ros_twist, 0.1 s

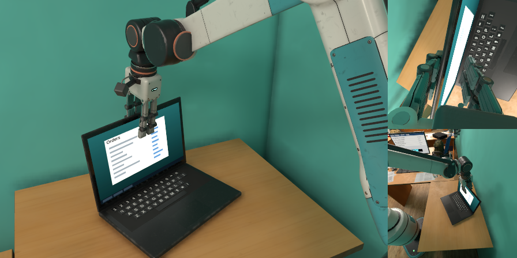R 648 -351 213, 19 -8 -98, -90 38 -21, 38. Camera 211 387 633, 32 -83 -46, -94 -35 -1

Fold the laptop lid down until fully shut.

twist: {linear: {x: -0.156, y: 0.068, z: -0.022}, angular: {x: -0.21, y: -0.51, z: -0.01}}
gripper: {position: 0.035}
